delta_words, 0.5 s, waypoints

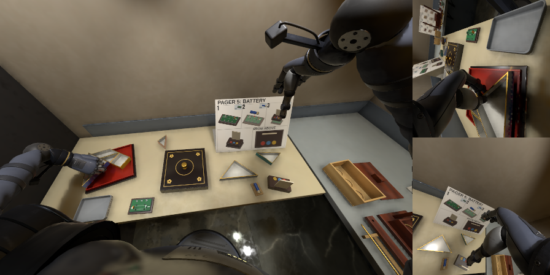R 210 230 332, 0 100 0, 19 0 98, 96, tips 15 -12 123, 21 106 124, 4 106 125, -13 107 122, -28 104 102. L -522 619 322, -2 89 45, -93 -19 32, 0, tips 16 -40 125, 26 -53 125, 7 -53 125, -10 -43 56, -22 -42 51. Base. Camera 678, 0 76 65, 100 0 0

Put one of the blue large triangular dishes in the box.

R right 0 tipaway 0t500500500 L right 1 down 11 away 3 tipaway 0t504472487i495512494m498511494r500500500l501500500
